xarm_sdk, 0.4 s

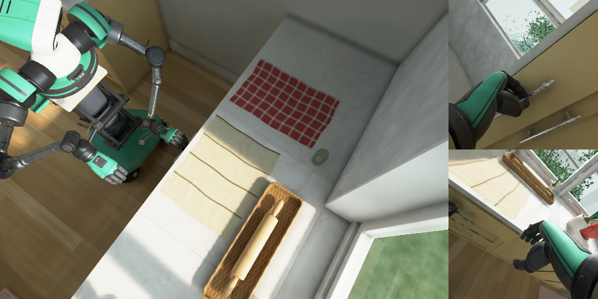R 543 -238 1027, 0 0 -100, 100 0 0, 50, tips 15 15 125, 21 79 125, 4 80 125, -12 80 122, -28 82 109. L 629 28 809, 84 0 -54, -54 0 -84, 4, tips 15 -38 123, 19 -56 125, 5 -57 125, -13 -57 122, -28 -53 109. Base. Camera 1097 -254 2082, -22 29 -93, 83 55 -2
right.set_servo_cartesian([543.2, -237.6, 1027.2, -179.9, 0.0, 90.0])
right.set_gripper_position(440)
right.move_thumb(14.9, 14.9, 124.5)
right.move_index(21.0, 79.4, 125.3)
right.move_middle(4.1, 79.8, 125.2)
right.move_ring(-12.4, 80.0, 121.7)
right.move_little(-27.7, 81.9, 109.0)
left.set_servo_cartesian([629.0, 28.3, 809.0, -123.0, 0.2, -90.1])
left.set_gripper_position(31)
left.move_thumb(15.0, -37.9, 123.1)
left.move_index(18.8, -56.2, 124.9)
left.move_middle(4.6, -56.7, 125.2)
left.move_ring(-12.8, -56.9, 122.1)
left.move_little(-27.9, -53.3, 109.1)
base.move(0.0, 0.0, 0.0)

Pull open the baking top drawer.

right.set_servo_cartesian([541.7, -237.4, 1028.4, -180.0, 0.0, 90.0])
right.set_gripper_position(443)
right.move_thumb(15.1, 14.5, 124.5)
right.move_index(21.0, 79.6, 125.3)
right.move_middle(4.1, 79.5, 124.9)
right.move_ring(-12.4, 79.8, 121.7)
right.move_little(-27.6, 81.8, 109.0)
left.set_servo_cartesian([524.9, 27.5, 809.1, -122.9, 0.0, -90.0])
left.set_gripper_position(0)
left.move_thumb(19.8, -73.0, 104.1)
left.move_index(20.0, -34.9, 114.2)
left.move_middle(4.9, -44.4, 119.1)
left.move_ring(-11.6, -49.8, 119.2)
left.move_little(-27.9, -53.2, 109.1)
base.move(-0.3, 0.1, 0.0)
